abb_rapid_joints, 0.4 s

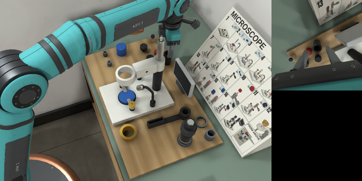R joints -33 19 81 0 80 -145, 717 431 94, 0 0 -100, -3 -100 0, 57. Camera 488 -284 864, 8 57 -82, 99 -14 -1
MoveAbsJ [-33.3,18.6,81.0,-0.1,80.0,-144.8], vmax, fine, tool0;
g_MoveTo 56.9;

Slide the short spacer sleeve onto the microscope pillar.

MoveAbsJ [-33.3,19.0,84.2,-0.1,76.6,-144.8], vmax, fine, tool0;
g_MoveTo 45.0;
